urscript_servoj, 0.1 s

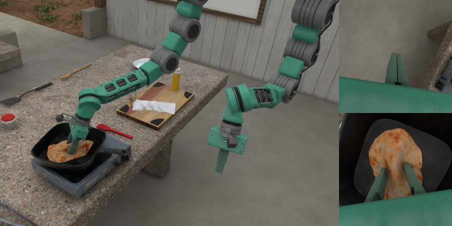R joints 23 8 18 57 153 70 0, 535 -493 872, 31 -26 -91, -64 -77 0, 42. L joints -15 -9 33 85 139 105 -15, 527 125 1042, 40 3 -91, 8 -100 0, 0. Torso joints 482. Base. Camera 1223 246 1706, -76 -34 -55, -45 89 7
servoj([0.3986, 0.1420, 0.3187, 0.9873, 2.6616, 1.2304, 0.0060]) # right
rq_move(152) # right
servoj([-0.2687, -0.1495, 0.5770, 1.4853, 2.4247, 1.8375, -0.2551]) # left
rq_move(255) # left
set_torso([0.482])
set_base([0.000, 0.000, 0.0000])

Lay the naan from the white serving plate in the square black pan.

servoj([0.3996, 0.1280, 0.3228, 0.9993, 2.6638, 1.2353, 0.0021]) # right
rq_move(65) # right
servoj([-0.2683, -0.1517, 0.5781, 1.4874, 2.4234, 1.8396, -0.2569]) # left
